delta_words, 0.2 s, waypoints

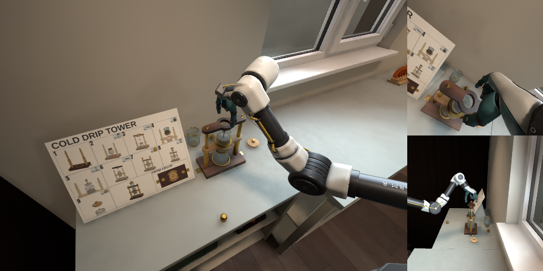R 81 400 513, 0 100 -1, -46 1 89, 48, tips 15 3 124, 15 90 125, 6 43 74, -10 41 65, -21 40 59. Base. Camera 662, 1 69 72, 100 -1 0

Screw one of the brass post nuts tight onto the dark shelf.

R right 0 open 8t500494500i500507500m500500500r500500500l500499501
